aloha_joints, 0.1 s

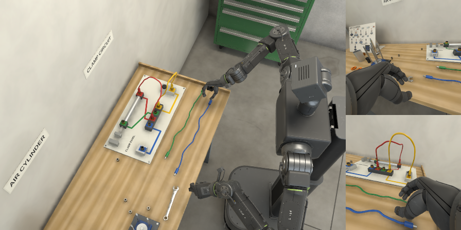R joints 14 80 -39 137 24 -50 107, 432 -243 111, 22 48 -85, 91 -42 0, 24, tips 12 21 104, 20 57 105, 6 57 106, -8 34 55, -18 33 50. L joints -4 72 -18 137 28 -55 96, 432 240 112, 22 -48 -85, -91 -42 0, 23, tips 12 -22 104, 20 -57 105, 6 -57 105, -8 -34 55, -18 -33 50. Torso joints 798. Base. Camera 440 791 1600, 9 -51 -85, -99 -15 -1
[-0.061, 1.250, -0.309, 2.394, 0.484, -0.966, 1.679, 0.29, 0.012, -0.022, 0.104, 0.020, -0.057, 0.105, 0.006, -0.057, 0.105, -0.008, -0.034, 0.055, -0.018, -0.033, 0.050, 0.245, 1.399, -0.687, 2.391, 0.415, -0.878, 1.873, 0.29, 0.012, 0.021, 0.104, 0.020, 0.057, 0.105, 0.006, 0.057, 0.106, -0.008, 0.034, 0.055, -0.018, 0.033, 0.050, 0.798, 0.000, 0.000, 0.000]

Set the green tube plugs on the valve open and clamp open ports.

[0.062, 1.192, -0.389, 2.362, 0.515, -1.026, 1.555, 0.33, 0.012, -0.020, 0.104, 0.020, -0.059, 0.105, 0.005, -0.059, 0.105, -0.008, -0.034, 0.055, -0.018, -0.033, 0.050, 0.282, 1.383, -0.691, 2.376, 0.461, -0.925, 1.794, 0.32, 0.012, 0.020, 0.105, 0.020, 0.059, 0.105, 0.006, 0.059, 0.106, -0.008, 0.034, 0.054, -0.018, 0.033, 0.049, 0.798, 0.000, 0.000, 0.000]
